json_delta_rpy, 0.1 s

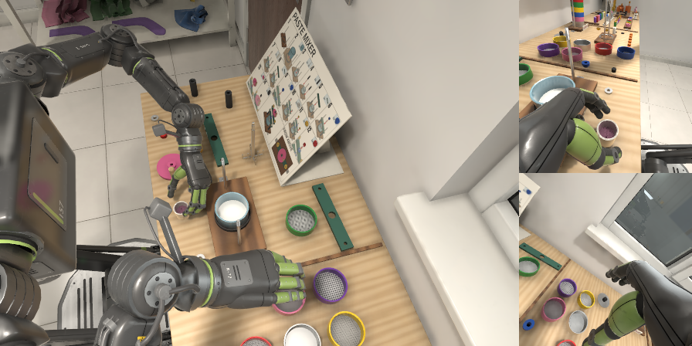R 419 -277 321, 19 0 -98, 98 0 19, 96, tips 15 -12 123, 21 106 124, 4 106 125, -13 107 122, -28 104 102. L 297 43 55, -56 -32 -76, -50 86 1, 55, tips 14 -12 124, 23 -82 125, 6 -82 125, -10 -40 66, -22 -39 60. Base. Camera 366 -435 916, 15 51 -85, 97 -26 2

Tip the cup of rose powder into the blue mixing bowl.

{"left": {"position": {"x": 1.0, "y": -1.1, "z": -2.8}, "rotation": {"roll": -0.5, "pitch": -0.4, "yaw": -0.5}}}
